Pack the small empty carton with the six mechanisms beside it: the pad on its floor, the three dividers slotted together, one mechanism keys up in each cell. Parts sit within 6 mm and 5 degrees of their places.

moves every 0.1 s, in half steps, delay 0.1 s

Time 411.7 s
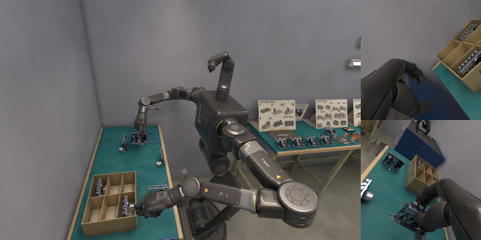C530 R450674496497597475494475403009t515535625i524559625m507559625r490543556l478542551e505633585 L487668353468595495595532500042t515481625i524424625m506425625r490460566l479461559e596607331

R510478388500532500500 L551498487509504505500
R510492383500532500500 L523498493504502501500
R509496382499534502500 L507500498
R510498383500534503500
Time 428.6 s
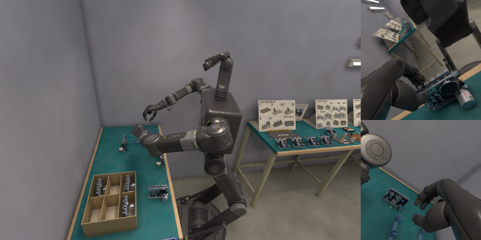C530 R453668535467594494407466485015t515532624i524562626m507562625r490540566l478540559e545617599 L482706496526596505405526482011t515465624i523441625m507438626r491460560l479460555e479643429

hold
Lm499514493r499499498l500499498
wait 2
Lr500499499l500499499
L501496496
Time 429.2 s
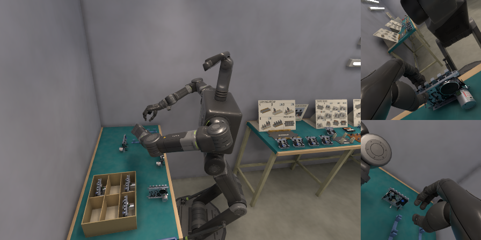C530 R453668535467594494407466485015t515532624i524562626m507562625r490540566l478540559e545617599 L482706496526596505405526482010t515465624i524441625m507438626r490459557l478459552e479644429

L502496494
Lr500498499
hold
hold
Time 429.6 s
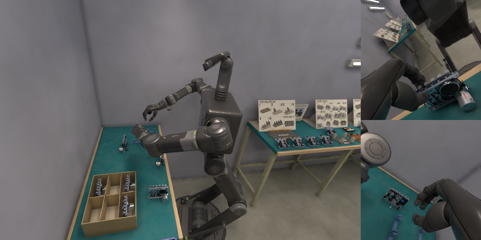C530 R453668535467594494407466485015t515532624i524562626m507562625r490540566l478540559e545617599 L482706496526597505405526482010t514465624i523441625m507438626r490457556l478458551e479643428

L501474498
L501448498500498500500e484472482
L501422496500486500500e473462456
L499412492500474500500
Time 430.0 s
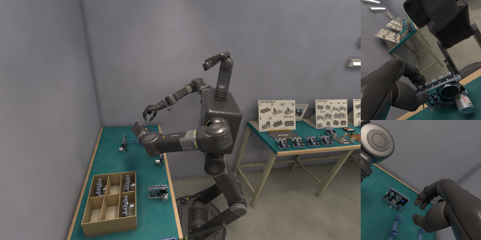C530 R453668535467594494407466485015t515532624i524562626m507562625r490540566l478540559e545617599 L482698496525597505406526479010t514465624i523441625m507438626r490457556l478458551e476639424

R501498496 L495408483500464500500
L490414474501460498500t505477491m498515492
L486426463501458498500e486472405
L479438453501458498500e492472404
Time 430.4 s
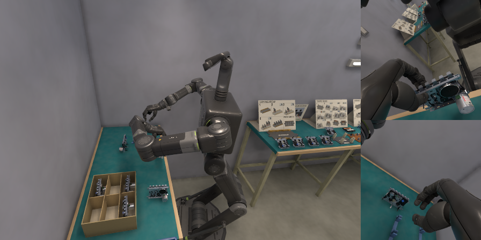C530 R453668534467594494407466485015t515532624i524562626m507562625r490540566l478540559e544617599 L480681492523597512414526456010t514465624i523441626m506438626r490457556l478458551e472634407

L475454445500460497500e501478402
L471466439501460496500e509486405
L470478438500460497500
L468486437501458498500
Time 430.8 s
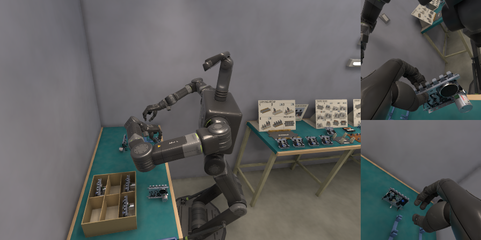C530 R453668535467594494407466485015t515532624i524562626m507562625r490540566l478540559e544617599 L474674481520596519431527433010t514465624i523441626m505438626r490457556l478458551e473630387

L470494438501460498500
L471498436501460498500
L471498439500460497500
L471496439498460499500e537486424
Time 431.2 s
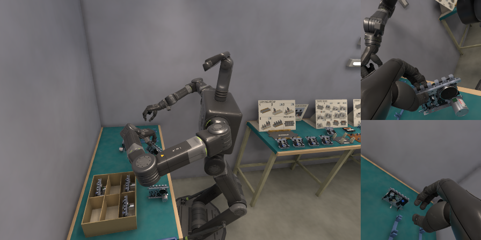C530 R453668535467594494407466485015t515532624i524562626m507562625r490540566l478540559e545617599 L467674469515596524453528417010t515465624i523442625m505438626r490457556l478458551e480630370

L473496441498460499500e539482429
L473498441500458500500e542484431
L473498443501458498500e542486437
L472498442501460498500
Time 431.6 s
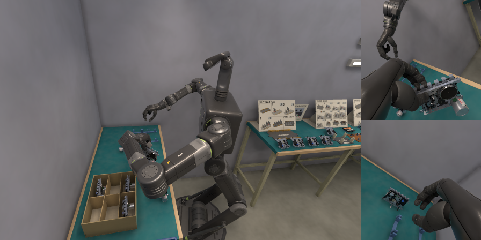C530 R453668535467594494407466485015t515532624i524562626m507562625r490540566l478540559e545617599 L461674457508596527479529407010t515465624i523442625m505438626r490457556l478458551e488627356

L472496445501460498500
L473498443500460500500
L475498445500460500500
L474498446500460500500t502477491
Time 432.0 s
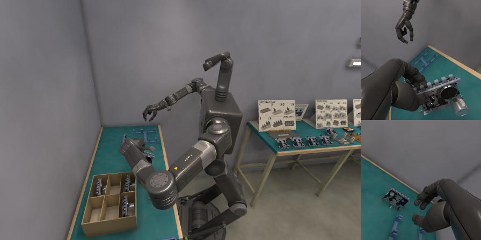C530 R453668534467594494407466485015t515532624i524562626m507562625r490540566l478540559e545617599 L455673446501596529505529404010t515465624i523442625m505438626r490457556l478458551e497624346

L472498445500458497500
L472496445500458497500
L474496446501460498500e536474470
L474498446500460500500
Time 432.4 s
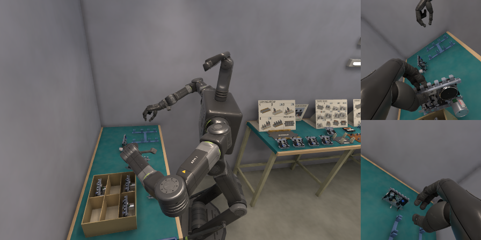C530 R453668534467594494407466485015t515532624i524562626m507562625r490540566l478540559e545617599 L449673436494596529533529410010t514465624i523442625m505438626r490457556l478458551e505620339

L472498445500458500500
L472498445500458500500
L472498448501460498500
L471498446500460497500
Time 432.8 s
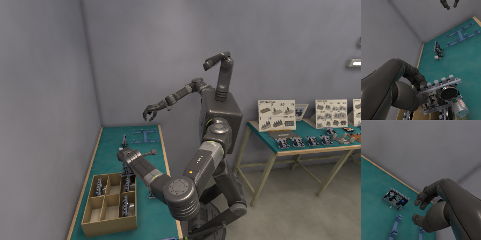C530 R453668534467594494407466485015t515532624i524562626m507562625r490540566l478540559e545617599 L443673423486596526559529425010t514465624i523442625m505438626r490457556l478458551e511617335

L472498445500458497500
L471496444500458500500
L471498444500458500500
L469498445501458498500
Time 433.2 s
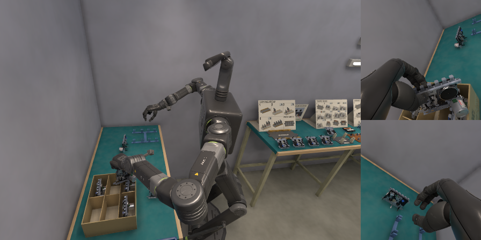C530 R453668534467594494407466485015t515532624i524562626m507562625r490540566l478540559e545617599 L437673413480596521576529442010t514465624i523442625m505438626r490457556l478458551e516617332

L469498442501458498500
L467496441500458500500
L467496441498458499500
L467498438500458497500
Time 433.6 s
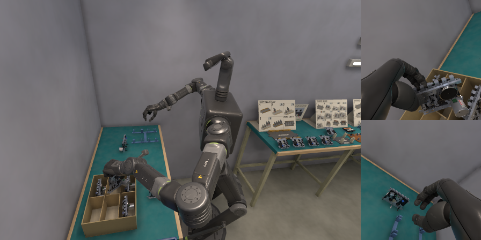C530 R453668534467594494407466485015t515532624i524562626m507562625r490540566l478540559e545617599 L431673401476596515590528466010t514465624i523442625m505438626r490457556l478458551e519618331

L467498438501458498500
L464498436500458500500
L464498433500458500500
L462498432498460499500e489498504
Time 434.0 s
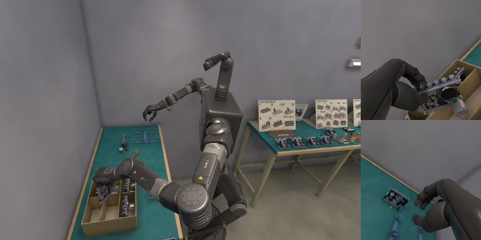C530 R453668534467594494407466485015t515532624i524562626m507562625r490540566l478540559e545617599 L424673388473596508596527494010t514465624i523442625m505438626r490457556l478458551e519620332

L462498432500462497500
L462498435500464500500
L471502446500470500500t502478492i498511496
L478504460500480500500
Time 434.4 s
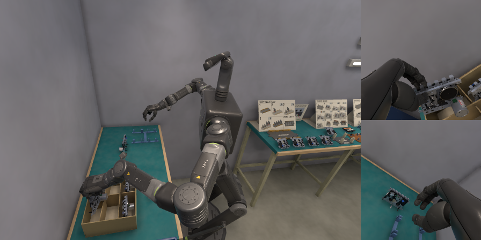C530 R453668534467594494407466485015t515532624i524562626m507562625r490540566l478540559e545617599 L416674375473596502595526517010t514465624i523442625m505438626r490457556l478458551e516620333

L488500480500490500500
hold
hold
hold
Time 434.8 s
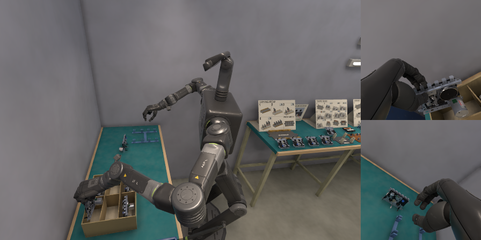C530 R453668534467594494407466485015t515532624i524562626m507562625r490540566l478540559e545617599 L415674372473596500594526522010t514465624i523442625m505438626r490457556l478458551e516620333

hold
hold
L500498503
hold
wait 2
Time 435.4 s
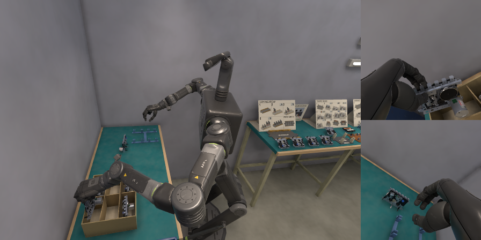C530 R453668534467594494407466485015t515532624i524562626m507562625r490540566l478540559e545617599 L415674373473596500594526521010t514465624i523442625m505438626r490457556l478458551e515620333

R482508496t500498500i499502500m500502500 L503484500506498502500
R462520493503502500500t500492500i499508500m500508500 L501468498512498504500
R437532489508502503500t500487500i500513500m500513500 L497458495518498506500
R423540485511502506500e423540475 L492462494522496507500
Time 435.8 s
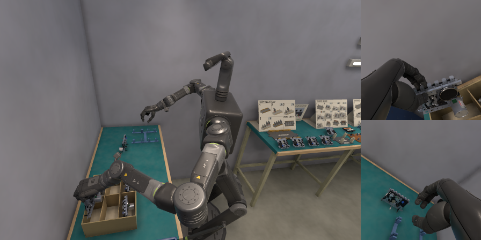C530 R447671533466594497407466485030t515525625i523570626m507569625r490540566l478540559e538621597 L414670373470595507593527524010t514465624i523443625m505438626r490457556l478458551e517619332

R410548482510502503500 L493492492524496509500
R404548483510502497500 L495524493523496510500
R410546485506502482500 L498540496518498506500
R416540487502502471500 L501532498512498504500
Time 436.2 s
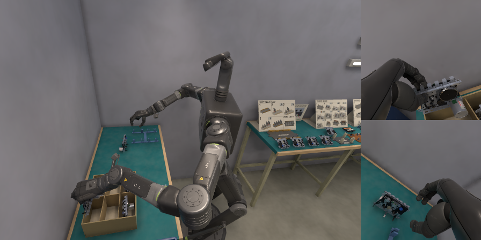C530 R428682530470595503406471484042t515519624i524576626m507575625r490540566l478540559e520629589 L413672372465592520591528531010t514465624i523443625m505438626r490457556l478458551e520620331

R425534489499500466500 L503516500
R433532491497500465500
R438532492497500465500e422488441
R441532491496500469500e427492437 L503496502
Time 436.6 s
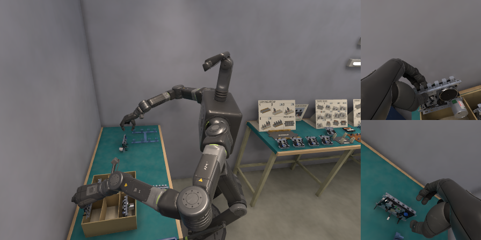C530 R415690527495600502401495484042t515519624i524576626m507575625r490540566l478540559e503628578 L413675372464591521590528532010t514465624i523443625m505438626r490457556l478458551e520621331

R455532492496498479500
R472532496499500489500
R489518501 L503494502502500501500t504478491i498511495m501515492
R499506502
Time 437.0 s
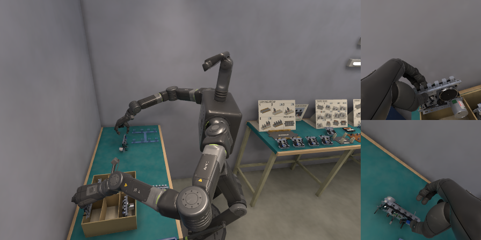C530 R408696526505600501402505483042t515519624i524576626m507575625r490540566l478540559e496629570 L413675372464591522590528532010t514465624i523443625m505438626r490457556l478458551e520621331

hold
hold
hold
Lt505477492i498509497
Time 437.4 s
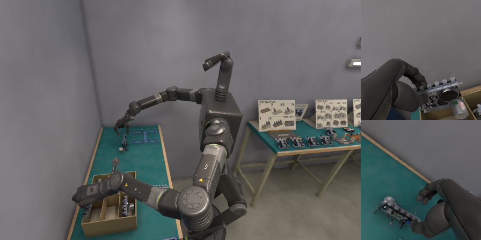C530 R408696526505600501401505484042t515519624i524576626m507575625r490540566l478540559e496629570 L413675372464591522590528532010t513466624i523444624m507438625r490457556l478458551e520621331

hold
R502498504
hold
R502498504
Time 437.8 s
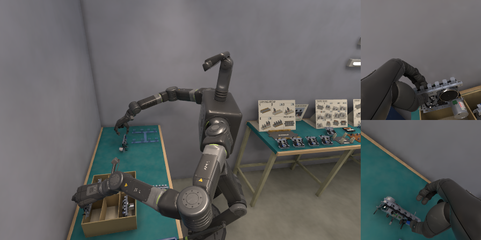C530 R408696526505600501401505484042t515519624i524576626m507575625r490540566l478540559e496629570 L413675372464591522590528532010t514466624i523443625m507438626r490457556l478458551e520621331

hold
Lt506476491
hold
R504504501t500506500i500494500m500495500 L503498500501498498500
R509516502 L501502498502494497500
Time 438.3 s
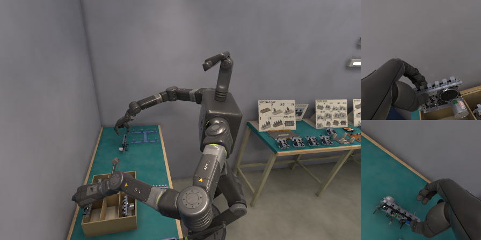C530 R408696526505600501401505484040t515520624i524574626m507574625r490540566l478540559e496629570 L413675372464591522590528533010t514466624i523443625m507438625r490457556l478458551e520621331

R510530503t500506500i500494500m500495500 L501508498504494495500
R510540503t500505500i500494500m500495500 L502516501
R508540503t500504500i500494500m500495500 L503524502
R504534501498500499500t500504500i500494500m500495500 L503528502
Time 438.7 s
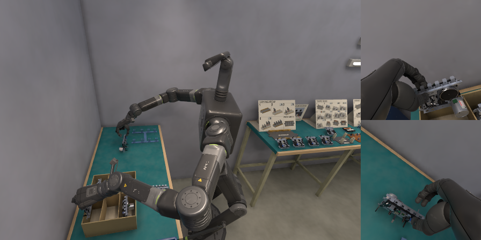C530 R409702527505600501401505484026t515526625i524567626m507568625r490540566l478540559e497633570 L413677371466591522590525535010t514466624i523443625m507438625r490457556l478458551e519623332

R503522500t500505500i500494500m500494500 L503530500e491506505
Ri500494500m500494500 L503536500
R502502501t500505500i500493500m500494500 L503540502
Rt500505500i499499500m500494500 L502538507500500497500t502475490m498512495
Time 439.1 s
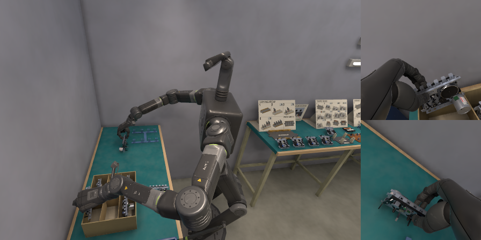C530 R410706527505600500401505484015t515531625i524560626m507561626r490540566l478540559e496634568 L413681370464590522589527536011t517467625i523443625m507439625r490457556l478458551e519623332

Rt500505500i499500499m500494500
Rt500506498i499494498m499497498 Li498514494m499505499
Rt501514495i499489497m499493496r500500498l501500498
Rt502522491i498486496m499489494r500500497 L499506504t497477491
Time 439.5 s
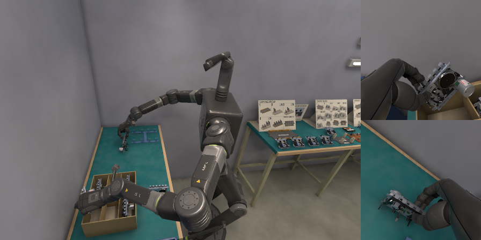C530 R410706526505600500401505484011t516533625i524558626m507559626r490540566l478540559e496634569 L413684371465591523590526536008t519465624i523439626m506443624r490457556l478458551e518624332

Rt502524490i497486495m499489494l501500497 L501492506
Rt501520492i497488495m499490495r500500497 L501476506
Rt501516494i498490496m499492496r500500497l500500498 L499460504
Rt501518494r500500497l500500498 L500448500499498502500m500508496
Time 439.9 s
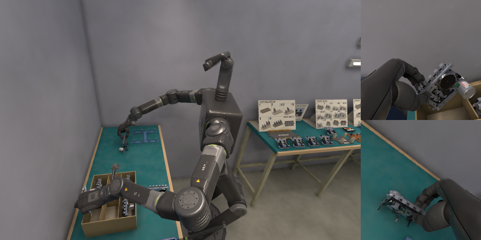C530 R410706527505600500401505484009t515533624i524557626m506558625r490540562l479540556e497634569 L413682371465591523590525536009t516465624i523440626m506441624r490457556l478458551e519623332

Rt501521493i498489496m499491496r500500497l500500498 L502454501
Rt502523491i497488495m499490495l500501498 L500468503500496500500t503478491i499510496m499511495
Rt501517494i498491497m500493496r500501497l500501498 L501484506
Rl500501498
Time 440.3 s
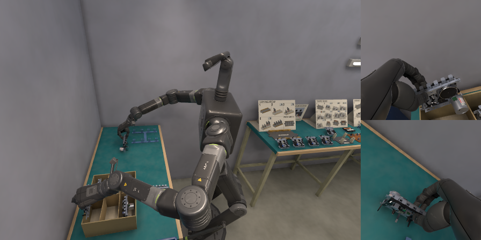C530 R410706527505600500401505484009t515533624i524557626m506558625r490540559l479540553e497634569 L412675371465591522589526537008t514464624i523443625m506440625r490457556l478458551e519621332

Rl500501498
Rr499501499
Lt504477491
hold
Rr500502499 L503496500500502500500
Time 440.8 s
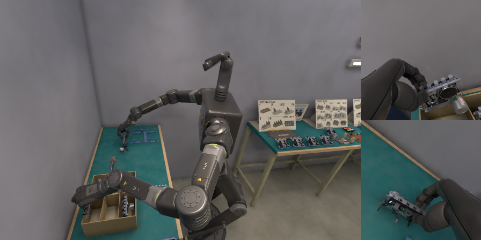C530 R410706527505600500401505484009t515533624i525557626m507558625r490542557l478541551e497634569 L412675371465591522589526538008t514465624i524443625m506440625r490457556l478458551e519621332

L503496500498504499500
L502498501497508498500t505477491i498510496m500511495
L500500503497512498500
L502500501495514496500
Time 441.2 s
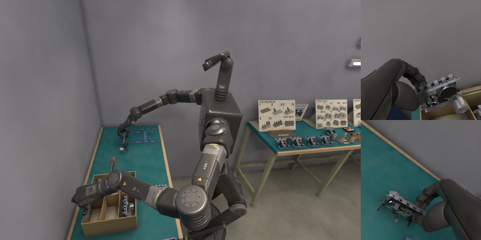C530 R410706527505600500401505484009t515533624i525557626m507558625r490543556l478542551e497634569 L412675371467592522591525534008t515465624i523443625m507441624r490457556l478458551e519621332

L503498500497512498500
L503498502497508498500
L503506502
L503516502500502500500
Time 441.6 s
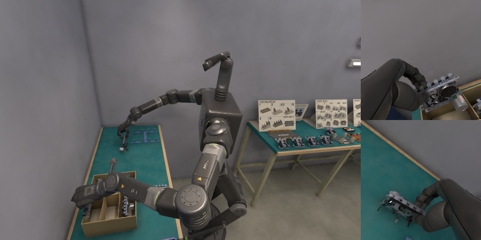C530 R410706527505600500401505484009t515533624i525557626m507558625r490543556l478542551e497634569 L413676371470593522594524526008t515465624i523443625m507441624r490457556l478458551e519620332

L502526501
L502530501
L502532501t505477491
L504542501
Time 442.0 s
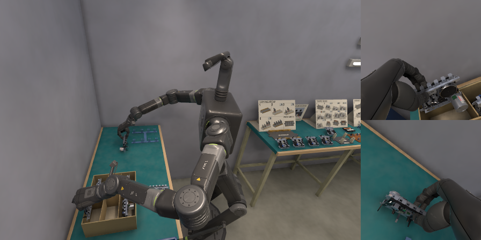C530 R410706527505600500401505484009t515533624i525557626m507558625r490543556l478542551e497634569 L412679372469593522593525526008t516465624i523443625m507441624r490457556l478458551e518622332

L503544500t502476491i498509497m499509497
hold
hold
hold
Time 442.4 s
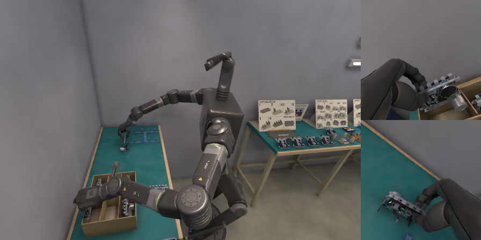C530 R411706527505600500401505484009t515533624i525557626m507558625r490543556l478542551e496634568 L413680372468592522593526526008t516465624i523443625m507441623r490457556l478458551e518623332

L497530498
L498520499
L498512499
L498506499
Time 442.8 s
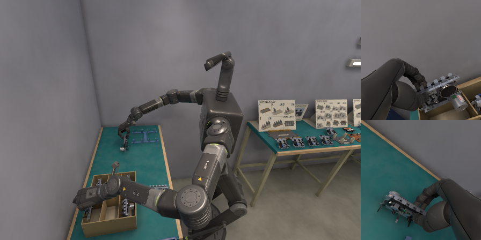C530 R410706527505600500401505484009t515533624i525557626m507558625r490543556l478542551e497634569 L413679372469592522593525526008t516465624i523443625m507441623r490457556l478458551e518622332

L498506499
Rt503517495m499492497
L503508500
hold
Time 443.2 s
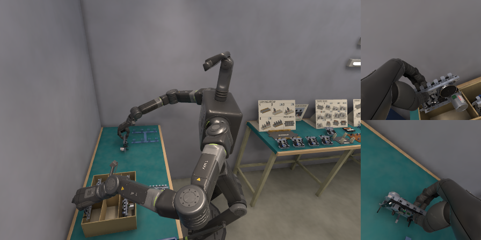C530 R410706527505600500401505484009t515533624i525557626m507558625r490543556l478542551e497634569 L412679372470593522594524526008t516464624i523442625m507441624r490457556l478458551e518622332

hold
L503494500
L503480500500500497500
L508474499500508497500
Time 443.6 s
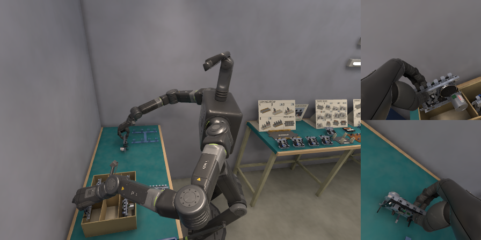C530 R410706527505600500401505484009t515533624i525557626m507558625r490543556l478542551e497634569 L413679372471593522594524526008t515464624i523442625m507440624r490457556l478458551e518621332

Rt503520493i497490496m499491496 L514472501501514498500i498511495m499511495
Rt504522491i497489495m499490495 L516482500
Rt504525490i497488495m499489494 L507488501502504501500
Rt504517494i498491497m499492496 L503496502
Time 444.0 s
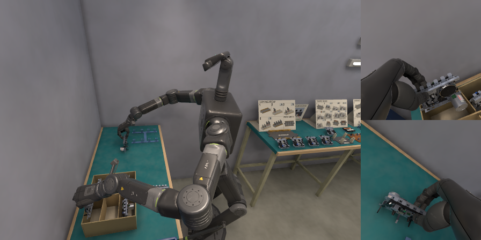C530 R410706527505600500401505484009t515533624i524556625m507558625r490543556l478542551e497634569 L414675371473593524595523520008t515464624i523442625m507441624r490457556l478458551e521619331

hold
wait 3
L503496502
hold
hold
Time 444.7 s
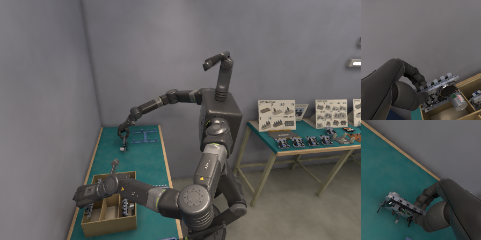C530 R410706527505600500401505484009t515533624i524556626m506558625r490543556l478542551e497634569 L414675372473593524595523520008t515464624i523442625m507441624r490457556l478458551e521619331

hold
L502500501498502499500
L502504501500504497500
L500510503e493496502
L503516502
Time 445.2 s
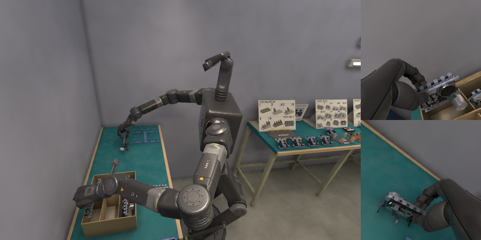C530 R410706527505600500401505484009t515533624i524556626m506558625r490543556l478542551e497634569 L414677372475594525596521518008t515464624i523442625m507441624r490457556l478458551e520619331

L503522502i499510497
L503528502
L502532501
L503530500
